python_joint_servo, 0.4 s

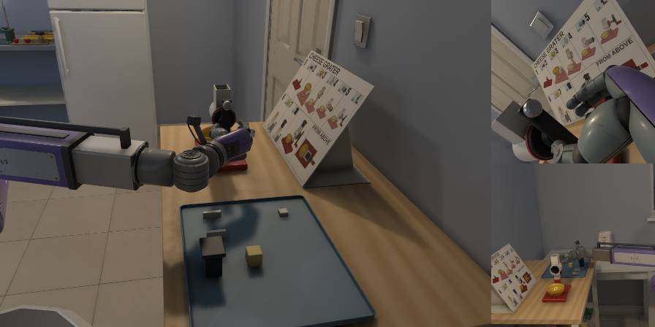R joints 35 90 103 89 -74 -3, 682 -168 154, 24 97 -5, 97 -24 3, 44, tips 15 17 122, 21 76 123, 4 76 123, -12 76 120, -29 75 108. Torso joints 499. Base. Camera 324 -971 509, 40 79 -46, 90 -44 3
arm.servo_j([0.615, 1.566, 0.103, 1.548, -1.298, -0.057])
arm.gripper.move(0.044)
arm.move_thumb(0.015, 0.017, 0.122)
arm.move_index(0.021, 0.076, 0.123)
arm.move_middle(0.004, 0.076, 0.123)
arm.move_ring(-0.012, 0.076, 0.120)
arm.move_little(-0.029, 0.075, 0.108)
torso.move(0.499)
base.move(0.000, 0.000, 0.000)

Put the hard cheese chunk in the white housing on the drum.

arm.servo_j([0.655, 1.567, 0.112, 1.548, -1.338, -0.057])
arm.gripper.move(0.050)
arm.move_thumb(0.015, 0.014, 0.123)
arm.move_index(0.021, 0.079, 0.123)
arm.move_middle(0.004, 0.080, 0.123)
arm.move_ring(-0.012, 0.081, 0.119)
arm.move_little(-0.027, 0.082, 0.106)
base.move(0.000, 0.000, 0.001)
